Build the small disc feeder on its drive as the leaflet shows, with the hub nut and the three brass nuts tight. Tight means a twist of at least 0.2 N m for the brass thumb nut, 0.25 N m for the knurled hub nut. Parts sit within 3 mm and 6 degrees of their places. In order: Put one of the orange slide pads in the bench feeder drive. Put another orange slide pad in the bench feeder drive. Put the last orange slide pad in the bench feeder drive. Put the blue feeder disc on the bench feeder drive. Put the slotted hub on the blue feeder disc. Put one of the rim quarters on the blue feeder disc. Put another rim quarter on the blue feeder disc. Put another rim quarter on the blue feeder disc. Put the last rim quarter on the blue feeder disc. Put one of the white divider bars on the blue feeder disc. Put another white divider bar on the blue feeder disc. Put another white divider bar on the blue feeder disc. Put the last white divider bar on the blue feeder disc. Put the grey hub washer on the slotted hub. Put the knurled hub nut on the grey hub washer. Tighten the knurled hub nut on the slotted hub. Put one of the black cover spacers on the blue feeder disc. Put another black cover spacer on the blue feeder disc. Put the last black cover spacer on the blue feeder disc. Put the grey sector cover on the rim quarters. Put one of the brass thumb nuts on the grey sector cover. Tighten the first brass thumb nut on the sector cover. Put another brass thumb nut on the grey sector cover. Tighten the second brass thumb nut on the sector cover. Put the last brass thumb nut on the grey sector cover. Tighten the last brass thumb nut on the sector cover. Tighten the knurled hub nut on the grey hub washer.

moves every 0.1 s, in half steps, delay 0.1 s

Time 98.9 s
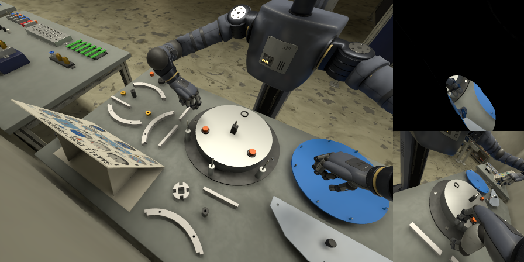C553 R491634391500600500594500466033t515523624i524571625m507571626r490540566l479539559e473616467 L591617297500600500528500404033t514477624i523429625m506429625r490460566l479461560e659587311

R441500592500504500500
R441500592502506501500
R443500592502506501500
R443500592500506500500
R443500592500506500500
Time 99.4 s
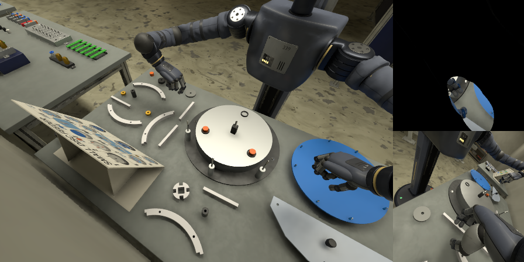C553 R475634416500600499592500462033t515523624i524571625m507571626r490540566l479539559e475610492 L591617297500600500528500404033t514477624i523429625m506429625r490460566l479461560e659587311

R443500592503506499500
R443500592503506499500
R441500592502506501500
R441500592500506500500
R443498592500504500500
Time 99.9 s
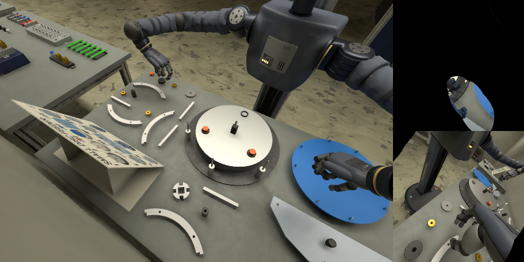C553 R458634440500600500590499456033t515523624i524571625m507571626r490540566l479539559e481599509 L591617297500600500528500404033t514477624i523429625m506429625r490460566l479461560e659587311

R443500592502504501500
R443504592502506501500
R443510590502506501500
R444524587500506500500
R452540577500506500500
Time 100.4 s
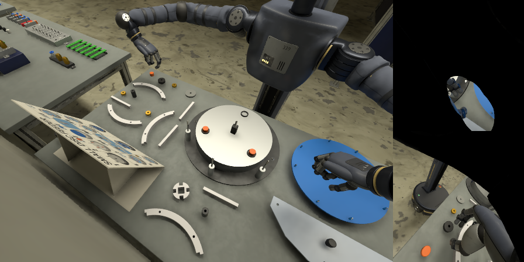C553 R443637465501600499588499452033t515523624i524571625m507571626r490540566l479539559e484593515 L591617297500600500528500404033t514477624i523429625m506429625r490460566l479461560e659587311

R466548554
R481548529502502501500
R492536512
R499522504501502503500
R500510500
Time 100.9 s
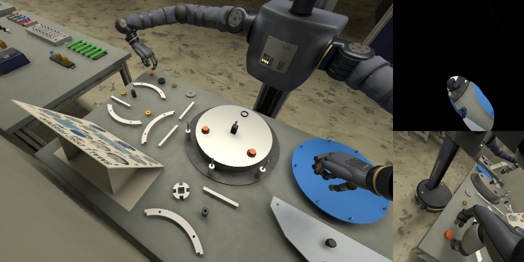C553 R437647473500600500586500449033t515523624i524571625m507571626r490540566l479539559e484595515 L591617297500600500528500404033t514477624i523429625m506429625r490460566l479461560e659587311

hold
R501500498
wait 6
R501500498
hold
hold
R500512500
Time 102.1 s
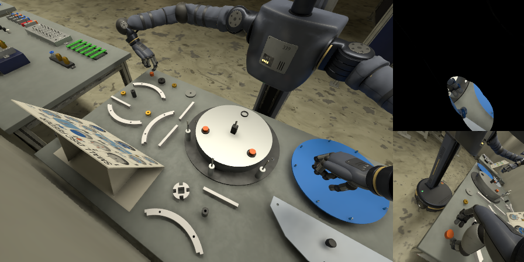C553 R437648473500600500586500449033t515523624i524571625m507571626r490540566l479539559e484595515 L591617297500600500528500404033t514477624i523429625m506429625r490460566l479461560e659587311

R500526500
R501534498503500499500e498504495
R501532498e498504495
R500524500
R499518502t500503501i500497501m500495500
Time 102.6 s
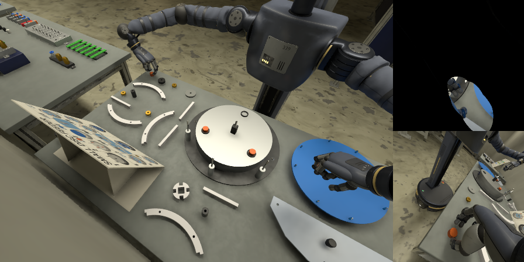C553 R438655473500600501586500449033t515523624i524571625m507571626r490540566l479539559e484596514 L591617297500600500528500404033t514477624i523429625m506429625r490460566l479461560e659587311

R499510502t500511501i500489501m500488500
R500504500t500511500i500489500
Rt501507499i499496499m500496499
R500500500500498500500t501514496i499495498m499494497r500500498l500500498
R500500500t502521493i498492497m499491496r500500497
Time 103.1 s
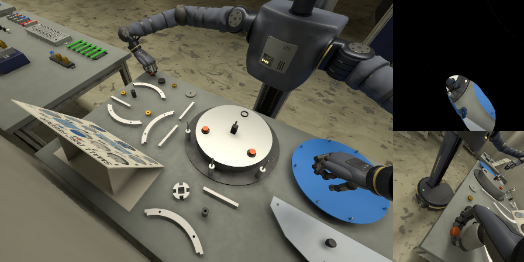C553 R437657473500600501586500449018t515530625i524563626m507563626r490540566l479539559e483597513 L591617297500600500528500404033t514477624i523429625m506429625r490460566l479461560e659587311

R500500500500502500500t502520493i498490497m499490496l501500497
Rm500490495r500500497
R500498500500500500500t502519493i499489496r500500497l501501498
Rr500500497l500500498
Rr500500497l500500498
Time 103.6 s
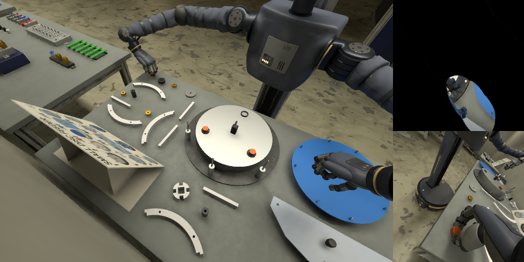C553 R437656473500600501586500449016t515532624i524563625m506562625r491540561l479540555e483597513 L591617297500600500528500404033t514477624i523429625m506429625r490460566l479461560e659587311

hold
Ri498491497r499501497l500501498
R502496501
R503470499500498500500
R508442494500496500500t501520493r500501499l500501499
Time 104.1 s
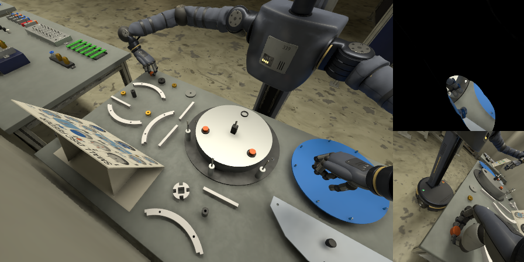C553 R438656473500600501586500449016t515532624i524563625m507562625r490541557l479541552e484596514 L591617297500600500528500404033t514477624i523429625m506429625r490460566l479461560e659587311

R526426479500490500500
R549426462500486500500
R569444448500484500500r500502499l500500499
R580466439498484499500
R586484435499484497500
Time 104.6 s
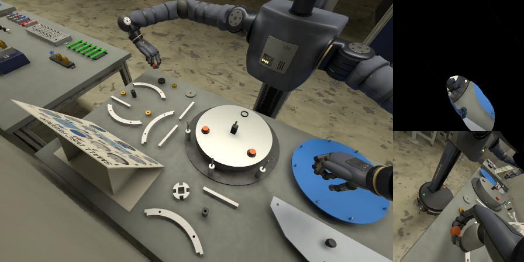C553 R449639464499600501591501459016t515532624i524563625m507562625r490542556l478542551e486587518 L591617297500600500528500404033t514477624i523429625m506429625r490460566l479461560e659587311

R588492431499484497500
R588498431499484497500
R588500431498484499500
R588502431498484499500
R586500430501484498500
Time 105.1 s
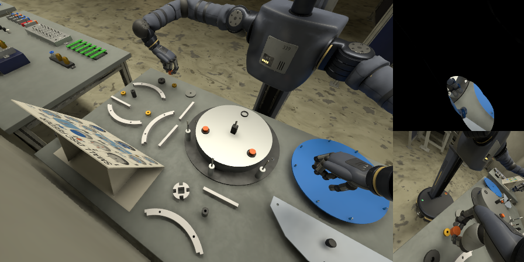C553 R473637446499600501597501474016t515532624i524563625m507562625r490543556l478542551e484592516 L591617297500600500528500404033t514477624i523429625m506429625r490460566l479461560e659587311

R586500430501484498500
R586500430498484499500
R588502431498486499500e476556436
R587500433498486499500
R587500433498484499500
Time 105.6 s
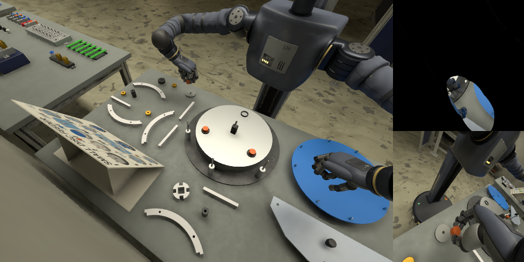C553 R497637427499600501599501488016t515532624i524563625m507562625r490543556l478542551e478608499 L591617297500600500528500404033t514477624i523429625m506429625r490460566l479461560e659587311

R588500431501484498500
R586500430501484498500
R585500432498484499500
R587500433498484499500
R587500433498484499500
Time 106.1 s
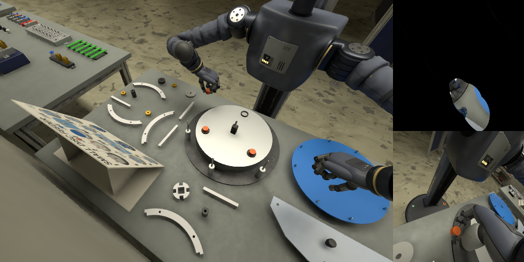C553 R521637409500600501600500504016t514532624i524563625m507562625r490543556l478542551e476621469 L591617297500600500528500404033t514477624i523429625m506429625r490460566l479461560e659587311

R587500433498484499500
R587498433498484499500
R587498433500484500500
R584500434501484498500
R570500446499488497500
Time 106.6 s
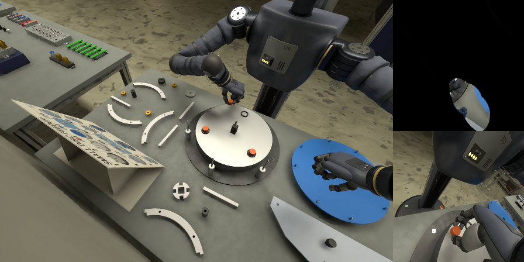C553 R547637389500600502598500521016t514532624i524563625m507562625r490543556l478542551e484625436 L591617297500600500528500404033t514477624i523429625m506429625r490460566l479461560e659587311

R551500458498492499500
R529502476498494499500
R517504489
R506504496
hold
